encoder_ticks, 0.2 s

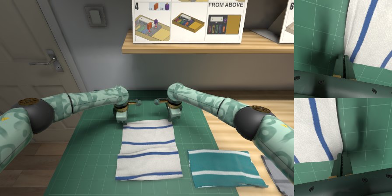R joints 75 14 -86 53 98 -87 -32, 591 -130 800, 4 2 -100, 99 14 4, 2. L joints 80 16 -99 61 104 -81 -17, 568 122 799, 3 0 -100, -100 -4 -3, 2. Torso joints 328. Base. Head 0 43. Camera 154 0 1369, 73 0 -68, 0 -100 0
2898,2210,1064,2650,3163,1061,1679,2,2959,2232,917,2738,3232,1126,1853,2,328,0,0,2048,2049,2537

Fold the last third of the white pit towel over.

2911,2286,1055,2812,3127,1075,1810,3,2989,2293,903,2884,3171,1148,1933,3,328,0,0,2048,2049,2538
